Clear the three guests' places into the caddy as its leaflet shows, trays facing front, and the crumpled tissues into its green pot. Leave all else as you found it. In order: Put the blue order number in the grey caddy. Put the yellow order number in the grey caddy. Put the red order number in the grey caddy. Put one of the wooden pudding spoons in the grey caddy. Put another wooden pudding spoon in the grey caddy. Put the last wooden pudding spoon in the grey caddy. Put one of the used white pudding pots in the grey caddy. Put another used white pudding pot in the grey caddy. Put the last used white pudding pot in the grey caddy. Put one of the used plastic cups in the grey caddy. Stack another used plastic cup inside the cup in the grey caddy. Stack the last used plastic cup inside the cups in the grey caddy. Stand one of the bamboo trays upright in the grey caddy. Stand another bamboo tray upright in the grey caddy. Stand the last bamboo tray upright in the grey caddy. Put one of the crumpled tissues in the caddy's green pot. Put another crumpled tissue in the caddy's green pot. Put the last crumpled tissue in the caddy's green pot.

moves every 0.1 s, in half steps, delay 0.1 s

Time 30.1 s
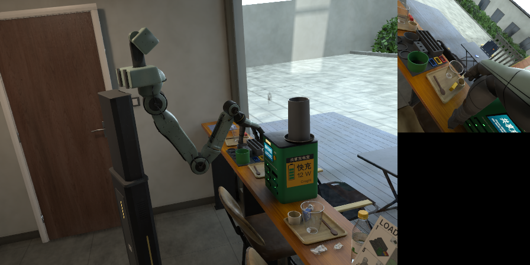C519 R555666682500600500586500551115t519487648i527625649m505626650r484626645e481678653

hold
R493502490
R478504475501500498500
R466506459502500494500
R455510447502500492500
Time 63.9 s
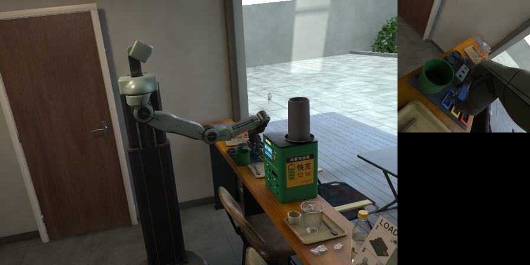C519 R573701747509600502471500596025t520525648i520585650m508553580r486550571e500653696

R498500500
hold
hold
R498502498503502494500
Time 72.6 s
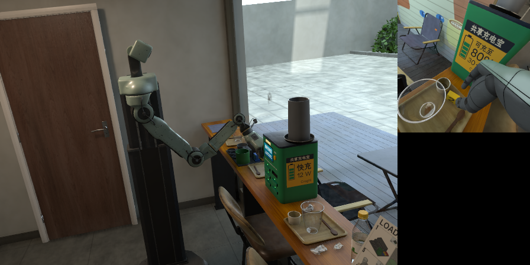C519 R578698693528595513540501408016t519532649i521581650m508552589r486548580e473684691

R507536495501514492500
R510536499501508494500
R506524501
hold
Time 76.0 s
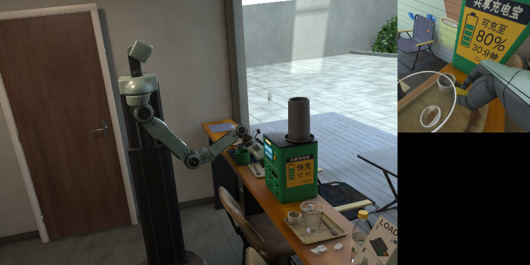C519 R582711694532594512536500407005t520538649i522573650m508553578r486550570e470687690

R482448494500498500500r500502499
R484438494500492502500t501506499m500501500r500501500
R488428495500484502500t501505499i501495499m500500501
R492420497500476500500r500500501
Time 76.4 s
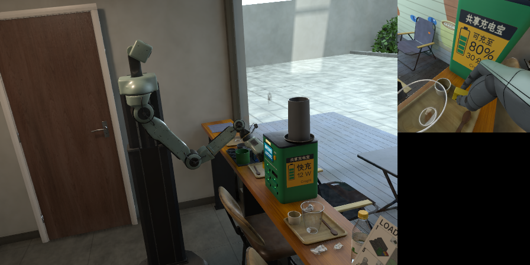C519 R578698693531594514540500409006t520538649i521572650m508554577r486551568e472686690

R498416502500468500500m500500502r500499501
R502420516500462500500r500499501
R506434537500460502500
R508454561500458502500r500500501
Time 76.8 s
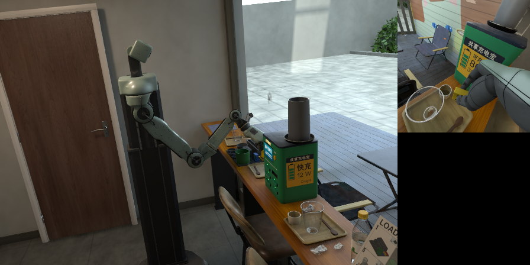C519 R578681695527594521562500422006t520538649i521573650m508554579r486550570e477682689

R512474584502456500500
R512490596502454500500
R512496600502454498500
R514500602502456498500
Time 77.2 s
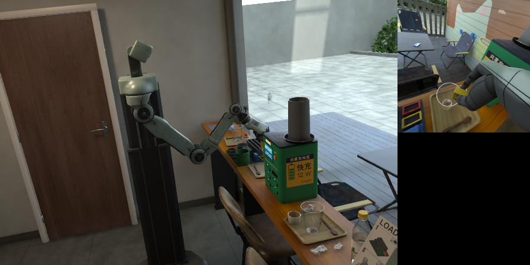C519 R580675717516594529587500452006t520538649i521573650m508554579r486550570e480679693

R514500602502456500500
R512504600502456500500
R513512594502456498500
R510526577502458498500
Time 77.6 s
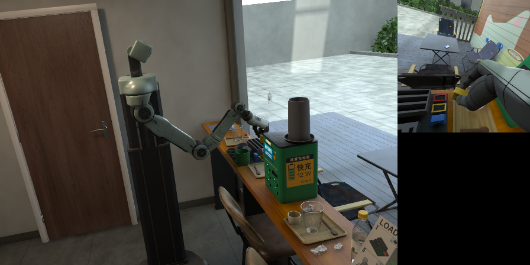C519 R583676737506594533598500480006t520538649i521573650m508554579r486550570e483674698

R509540555502462500500
R505556533502468500500
R503568512502472498500
R502570502502478498500
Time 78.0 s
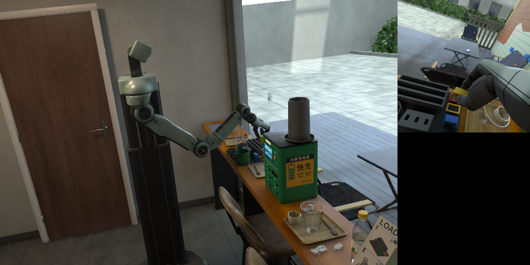C519 R584686748497594533600501508006t520538649i521573650m508554579r486551570e484674697

R500564500502486500500
R498554500502492500500
R498544500
R500528500
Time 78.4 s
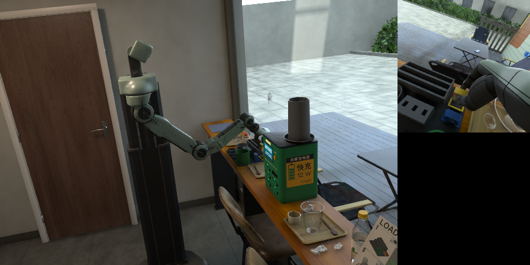C519 R584699748493594533598500518006t520538649i521573650m508554579r486551570e481677695

R500510498
hold
hold
hold
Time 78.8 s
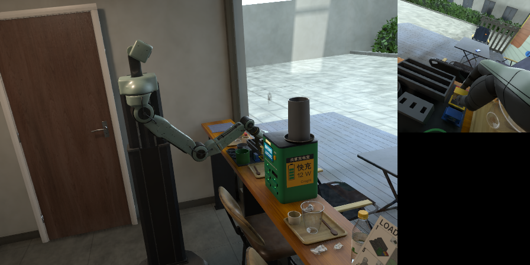C519 R584701748494594534598500518006t520538649i521573650m508554579r486551570e481677695

R502504502498500504500
R504506504493500509500
R506508505491502511500
R508510503489502513500
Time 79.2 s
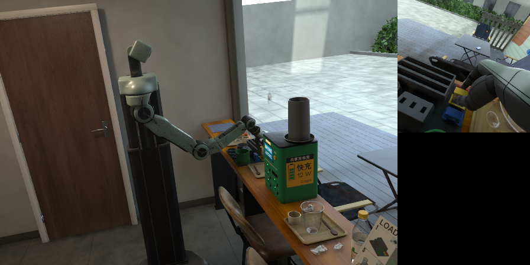C519 R584703749489595530598506517006t520538649i521573650m508554579r486551570e484674696

R508508503489502513500
R506508505491502511500
R504508504491500509500
R504506502493500509500
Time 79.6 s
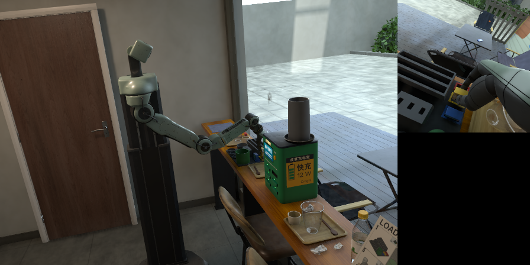C519 R586705749479595522597518515006t520538649i521573650m508554579r486551570e489667699

R502508502495500506500
R500512500496500502500
R500514500
R500510500
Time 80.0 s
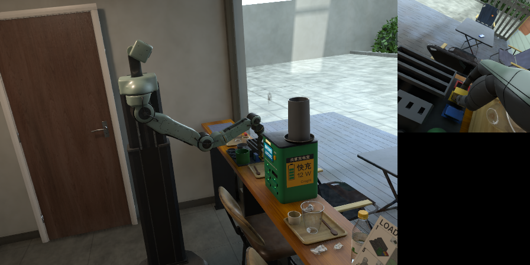C519 R586707749477595520597520515006t520538649i521573650m508554579r486551570e491665701

R500508500
hold
R504500504
R505498507
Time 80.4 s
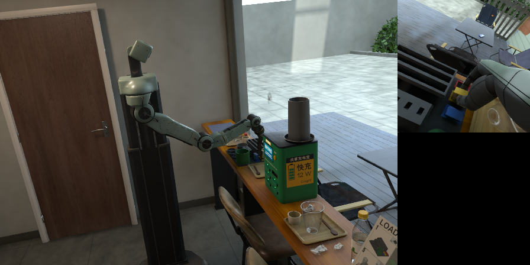C519 R586709749477595520597520515006t520538649i521573650m508554579r486551570e491665701

R502500504504500496500
R494502497507500491500
R489506491512502485500
R487510489514500481500
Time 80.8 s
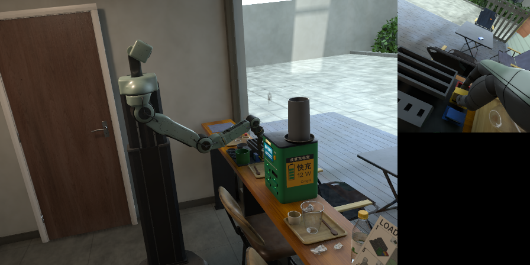C519 R586709749484595525598513515006t520538648i521573650m508554579r486551570e487670699

R487514489516500480500
R489514491516500481500
R490510495509500489500
hold
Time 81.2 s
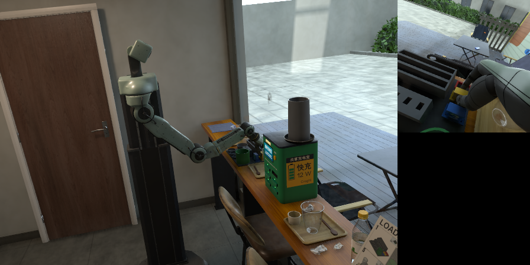C519 R584711748496594534599498516006t520538648i521573650m508554579r486550570e478680694

hold
hold
Rt500502499i500497499
Rt500499500i500499500
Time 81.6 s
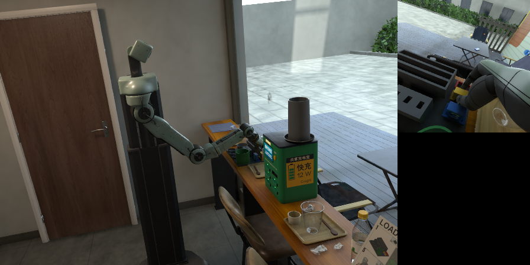C519 R584712748496594534599498516007t520538648i521573650m508554579r486550570e477680694

Ri500501500
R500500500
Rt500499500i500501500
Ri500502500
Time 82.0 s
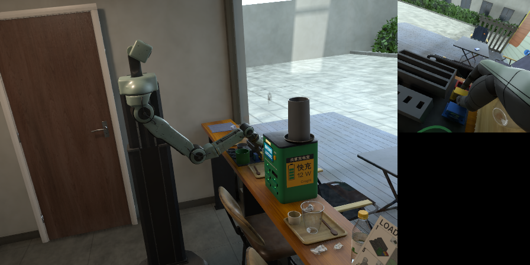C519 R584712748496594534599499516009t520536649i521574650m508554579r486550570e478680694

Rt500496500i499504500
hold
Ri500502500
hold
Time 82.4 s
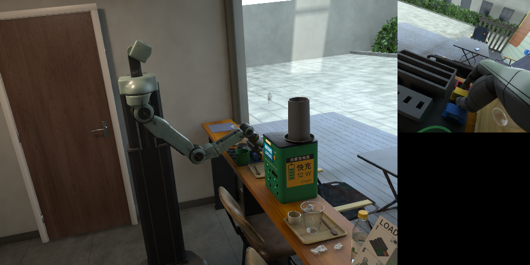C519 R584712748496594534599499516014t520533649i521578650m508554579r486550570e478680694

hold
hold
R500480500
R500458500t500499500i499501500
R502438496498504502500i499503500m500500502r500499504
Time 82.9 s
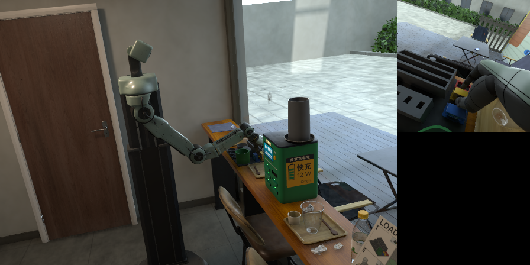C519 R584709748496594534599498516014t520533649i521578650m508554579r486550570e478680694

R505430488494510503500m500501505r500499506
R514428477485520505500m500499508r500499506
R522436466481526506500r500499505
R526442462479528506500m499500503
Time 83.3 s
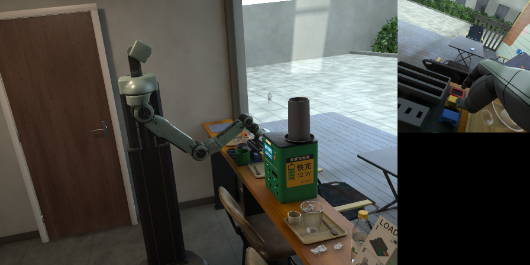C519 R587692743497596526600502502016t519532648i520581651m508553586r486549577e484673697

R524452462479528506500m499500502
R522462466481526504500m500500502r500500501
R519472468481522504500
R517478472485518505500m500500502
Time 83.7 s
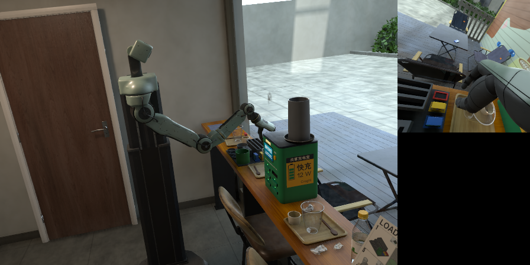C519 R591685735498599515599505484016t519532648i520581651m508553588r486549579e491665701

R514484477490514503500
R507492487
hold
R498500500498500500500
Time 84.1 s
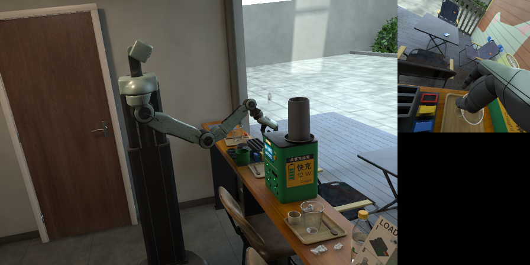C519 R594682731496600509597506475016t519532648i520581651m508552590r486549579e493661702

hold
hold
B497500500
R500500500 B491500500
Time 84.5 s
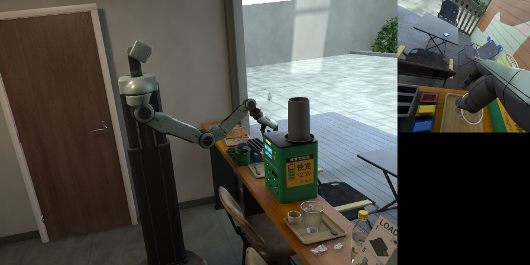C519 R594682731496600508597506475016t519532648i520581651m508553590r486549579e493661703

B485500500
B479500500
B474500500
B468500499
